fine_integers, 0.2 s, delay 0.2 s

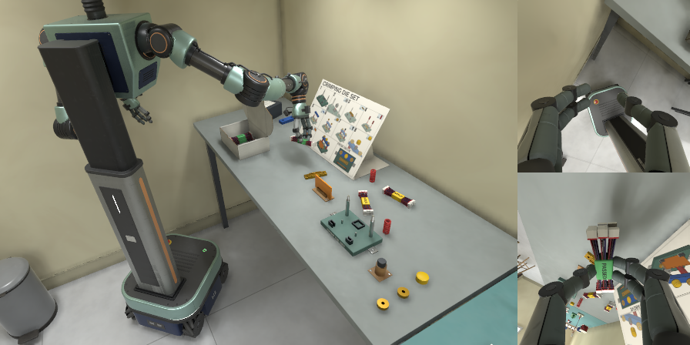R 283 -645 117, -41 -18 -90, 88 -34 -33, 20, tips 0 -18 145, 12 19 146, -12 19 147. L 328 160 125, 25 -30 -92, -31 -92 22, 38, tips 0 28 145, 12 -27 147, -12 -27 146. Base. Camera -941 -923 815, 77 31 -56, 32 -94 -9
28280,-64506,11681,-24060,-17456,6855,1961,0,-1790,14522,1151,1902,14621,-1152,1860,14673,32850,16044,12482,28099,-4078,4332,3770,0,2790,14532,1151,-2677,14662,-1152,-2704,14616,0,0,0

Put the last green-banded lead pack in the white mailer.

20465,-62690,11241,-19519,-19519,8806,509,0,-293,13900,1151,722,14233,-1152,496,14233,32844,16085,12475,28097,-4079,4342,3772,0,2823,14491,1152,-2757,14654,-1151,-2736,14613,-5,-11,1
